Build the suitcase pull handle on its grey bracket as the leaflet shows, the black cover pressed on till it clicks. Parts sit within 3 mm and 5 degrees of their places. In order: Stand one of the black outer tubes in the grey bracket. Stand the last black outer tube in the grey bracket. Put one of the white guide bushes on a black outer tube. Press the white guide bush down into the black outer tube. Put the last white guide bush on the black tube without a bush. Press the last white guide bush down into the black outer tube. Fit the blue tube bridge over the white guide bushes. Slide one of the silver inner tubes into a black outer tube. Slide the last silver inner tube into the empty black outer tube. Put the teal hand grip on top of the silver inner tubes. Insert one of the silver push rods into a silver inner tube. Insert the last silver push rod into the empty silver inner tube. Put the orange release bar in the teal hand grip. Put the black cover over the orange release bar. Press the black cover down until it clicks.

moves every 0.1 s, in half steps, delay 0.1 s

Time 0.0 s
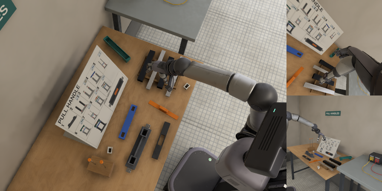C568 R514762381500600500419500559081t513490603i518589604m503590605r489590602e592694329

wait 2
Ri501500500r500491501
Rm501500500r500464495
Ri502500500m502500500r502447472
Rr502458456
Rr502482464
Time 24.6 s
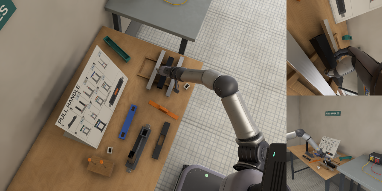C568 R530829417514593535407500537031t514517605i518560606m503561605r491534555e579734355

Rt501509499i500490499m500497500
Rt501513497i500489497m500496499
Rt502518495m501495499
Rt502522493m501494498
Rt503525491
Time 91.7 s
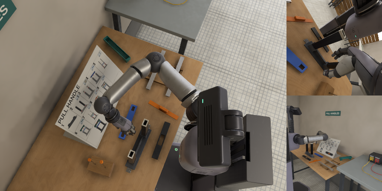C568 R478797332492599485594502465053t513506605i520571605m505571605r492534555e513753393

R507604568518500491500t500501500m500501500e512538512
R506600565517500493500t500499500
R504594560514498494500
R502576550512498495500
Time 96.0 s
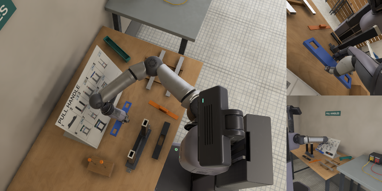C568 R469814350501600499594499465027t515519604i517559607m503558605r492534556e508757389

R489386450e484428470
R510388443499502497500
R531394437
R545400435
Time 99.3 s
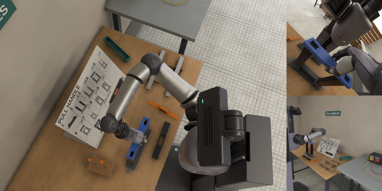C568 R494781317507600506594495465027t515519604i517559607m503558605r492534556e507736381

R501506498
hold
hold
R500500500
hold
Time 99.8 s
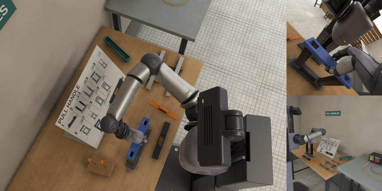C568 R494781317507600506594495465027t515519604i517559607m503559605r492534556e507736381

hold
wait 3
Rt496488500i500513500m500513500
Rt495483499i500519499m500515499
Rt495481500i499519499m501515499
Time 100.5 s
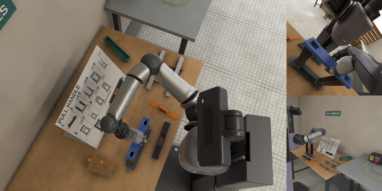C568 R494781317507600506594495465036t514516604i517564607m503564604r492534556e507736381

R501502498t498490500i500508499m500509500
Rt499500500i500497500m500501501
Rt500505500i501494500m500497501
Rt500505500i500495500m500496501
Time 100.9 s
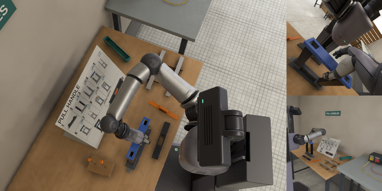C568 R494781317507600506594495465059t510503604i517575606m503575605r492534556e507736381

hold
Rt500502500
Rm500499500
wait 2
R500476500t502501500i503503499m502500500
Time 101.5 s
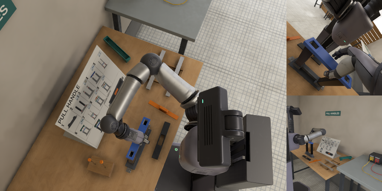C568 R494781317507600506594495465051t510508604i517571606m504571605r492534556e506736381

R500450500t503510500i502499500m502495500r500500499
R501422498t502500500i502499500m501499500r500499500
R501412498t501498500i501498500r500499500
R501416498
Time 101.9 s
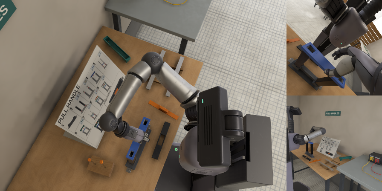C568 R494771317507600505594495465047t513510604i520571606m505569605r492533556e508732380

R500432500
R500456500r500501500
R500476500
hold
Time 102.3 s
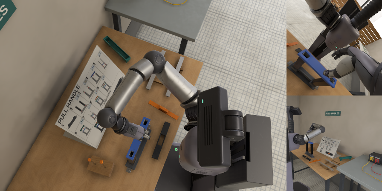C568 R494761317507600505594495465049t513509604i520570605m505570605r492534556e509728379

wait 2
R501500498
R501492498e498496499
R501478498e497482501
R501460498e498464499
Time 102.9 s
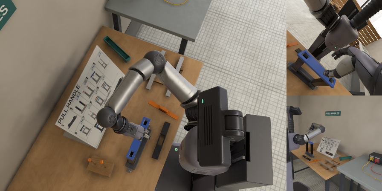C568 R494760317507600506594495465049t513509604i520570605m505570605r492534556e509727379

R501444498e501450498
R501442498e501446498
R500442500e501446498
R498450499e500448500
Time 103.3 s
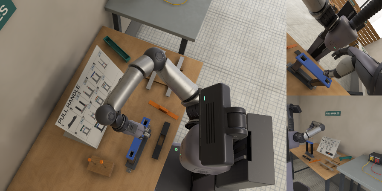C568 R494751317507600506594495465049t513509604i520570605m505570605r492534556e509718379

R498450499e500448500
R501450498e500448500
R501450498e500450500
R501454498e500452500
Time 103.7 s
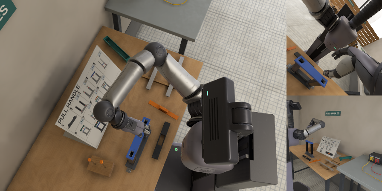C568 R494742317507600506594495465049t513509604i520570605m505570605r492534556e509709379

R501456498e499454502
R501466498e498456504
R501480498
R500494500
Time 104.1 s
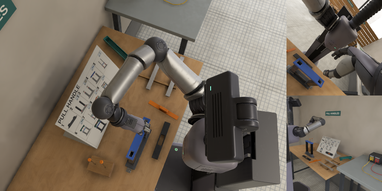C568 R494735317507600505594495465049t513509604i520570605m505570605r492534556e509702379

hold
hold
hold
hold
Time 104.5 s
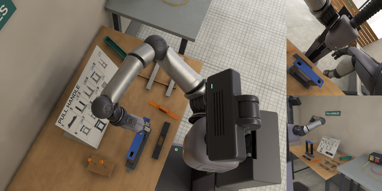C568 R494734317507600506594495465049t513509604i520570605m505570605r492534556e509702379

B500501497
B499505490
B497510478
B495516466
B494521454
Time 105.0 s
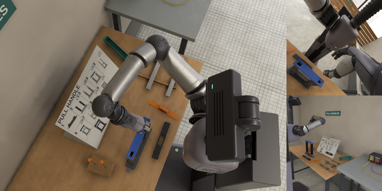C568 R495734317507600505592495461049t513509604i520570605m505570605r492534556e514702379

B493526444
B492530435
B492534428
B492536423
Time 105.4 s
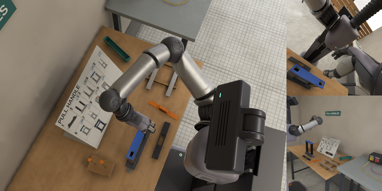C568 R500734318508600504585495447049t513509604i520570605m505570605r492534556e530702375

B491538419
B491538417
B491539416
B491538418
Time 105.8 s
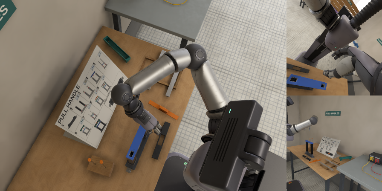C568 R507734318509600502570495429049t513509604i520570605m505570605r492534556e550702366

B491536422
B492533428
B493530435
B493526444
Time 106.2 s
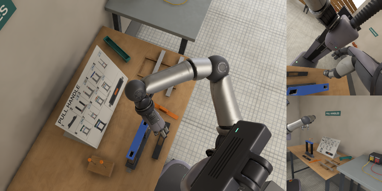C568 R514734316509600500553495415049t513509604i520570605m505570605r492534556e565702355

B494521454
B496516465
B497511476
B498505489
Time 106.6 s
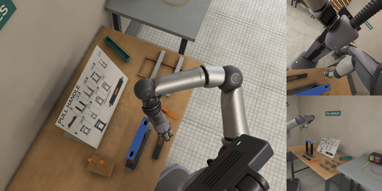C568 R517734314509600499542495409049t513509604i520570605m505570605r492534556e572702347

hold
hold
hold
hold
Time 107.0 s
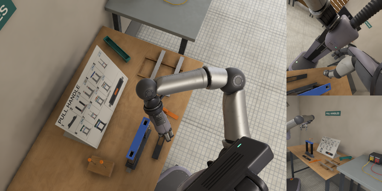C568 R518734314509600499541495409049t513509604i520570605m505570605r492534556e573702347

hold
hold
R503518512502512501500t500503500i500498500m500497500
R506536529504528502500t500505500i500495500m500495500
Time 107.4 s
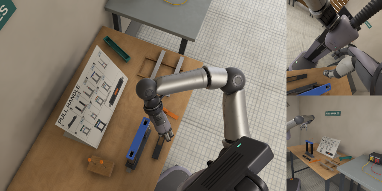C568 R518734314509600499541495409049t513509604i520570605m505570605r492534556e573702347

R512562553505548504500t500505500
R516578568506562505500t500505500i500498500
R519590576508570506500t501521496i499490498m500490497r500500498
R518594578509572504500t500506499i499496499m500496499r500500499
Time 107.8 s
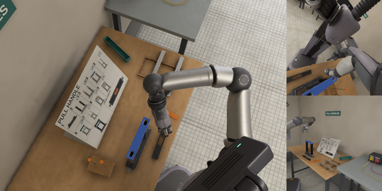C568 R520745323506600499514499401038t513515604i520566605m505565605r492534556e585708350

R517594579508574506500t500495500i500501500m500502500r500500501
R517594579508574506500t499489502m500505502r500500501
R517594579510574507500
R518594578511572505500
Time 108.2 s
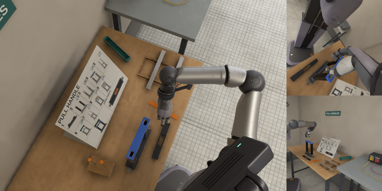C568 R523761337503600502471503404036t513515604i520564605m505564605r492534555e599715349

R518594578511572505500e564544487
R518594578509574504500e558546486
R517594579508574506500
R517594579510574507500
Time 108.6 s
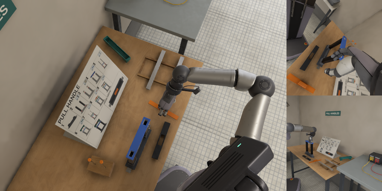C568 R526777350502600506433506426038t512514605i520565605m505565606r492534555e609723347

R515594579510574507500
R515594579511574505500
R515594579511574505500
R515594579511572505500
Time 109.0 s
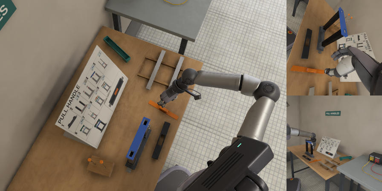C568 R529793364502599510408506462038t512514605i520565605m505565606r492534555e614727345

R515594579510572507500
R515594579508574506500e484516510
R514590576508570506500
R512582571509564504500
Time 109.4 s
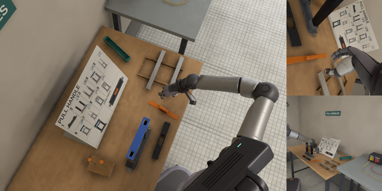C568 R532809378504599514400504505038t512514605i520565605m505565606r492534555e612730347

R509564555507550503500
R505546540507538503500
R502528523504524502500
R500516513504514502500
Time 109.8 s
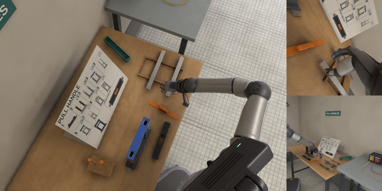C568 R534820387506599516406501533038t512514605i520565605m505565606r492534555e608733349

hold
R499502502
hold
hold
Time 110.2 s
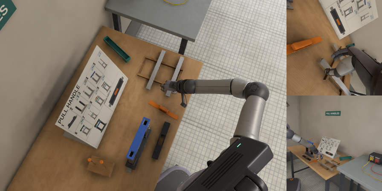C568 R534821389506598516407500537038t512514605i520565605m505565606r492534555e607734349

hold
R500518500
R500536500
R500546500
R500542500
